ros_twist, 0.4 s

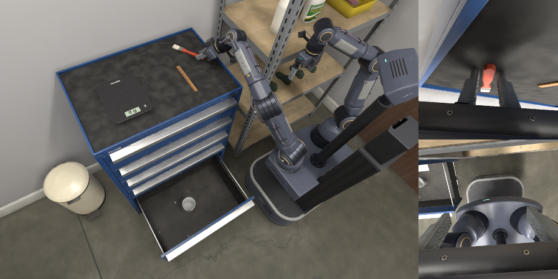R 306 40 996, 0 0 -100, 0 -100 0, 110. L 636 383 977, 59 37 -72, -53 85 0, 26. Camera -128 889 1795, 38 -32 -87, -53 -84 8

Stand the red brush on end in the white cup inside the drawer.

right_twist: {linear: {x: 0.000, y: 0.000, z: 0.000}, angular: {x: 0.00, y: 0.00, z: 0.00}}
right_gripper: {position: 0.110}
left_twist: {linear: {x: -0.008, y: -0.003, z: 0.019}, angular: {x: 0.00, y: 0.00, z: 0.00}}
left_gripper: {position: 0.000}
